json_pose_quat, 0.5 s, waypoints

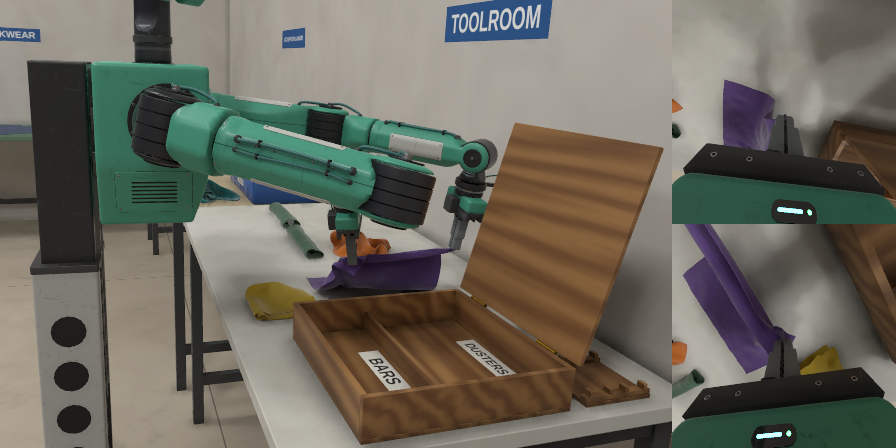R 467 -73 962, 17 13 -98, -36 -91 -19, 2. L 710 -81 988, -11 14 -98, 0 -99 -14, 2. Base. Camera 42 -1367 1378, 28 93 -24, 96 -28 4
{"right": {"position": [0.467, -0.073, 0.962], "rotation": [0.082, -0.976, 0.191, -0.068], "gripper": 0.002}, "left": {"position": [0.710, -0.081, 0.988], "rotation": [0.068, -0.996, -0.005, 0.053], "gripper": 0.002}, "base": [0.000, 0.000, 0.000]}

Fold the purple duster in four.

{"right": {"position": [0.462, -0.063, 0.970], "rotation": [0.044, -0.988, 0.134, -0.070], "gripper": 0.000}, "left": {"position": [0.706, -0.074, 1.001], "rotation": [0.022, -0.999, 0.001, 0.044], "gripper": 0.000}}
